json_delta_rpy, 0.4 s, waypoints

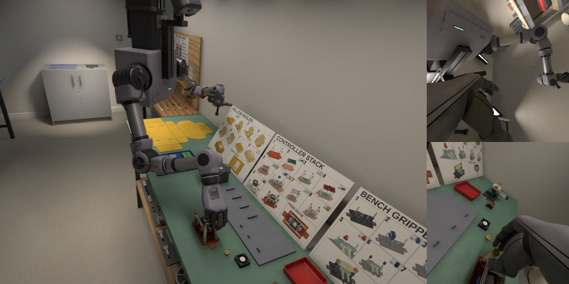R 539 -456 88, 0 0 -100, 63 -78 0, 23, tips 15 28 125, 22 66 126, 5 66 125, -11 40 66, -27 37 59. L 359 107 349, 74 -64 18, 66 65 -39, 96, tips 15 12 123, 26 -105 124, 5 -106 125, -16 -106 122, -40 -102 103. Base. Camera 694 -1106 727, -26 86 -44, 95 32 7

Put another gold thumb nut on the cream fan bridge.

{"right": {"position": {"x": 3.8, "y": -3.5, "z": 29.0}, "rotation": {"roll": 0.0, "pitch": 0.0, "yaw": 4.3}, "grip": 0.25, "thumb": {"thumb_x": -0.1, "thumb_y": -1.0, "thumb_z": 0.0}, "index": {"index_x": 0.0, "index_y": 0.9, "index_z": -0.1}, "middle": {"middle_x": 0.0, "middle_y": 1.0, "middle_z": 0.0}, "ring": {"ring_x": -0.3, "ring_y": 0.4, "ring_z": -0.7}, "little": {"little_x": 0.0, "little_y": 0.0, "little_z": 0.4}}, "left": {"thumb": {"thumb_x": -0.1, "thumb_y": -0.1, "thumb_z": 0.0}, "index": {"index_x": 0.0, "index_y": 0.1, "index_z": 0.0}, "middle": {"middle_x": 0.0, "middle_y": 0.1, "middle_z": 0.0}}}
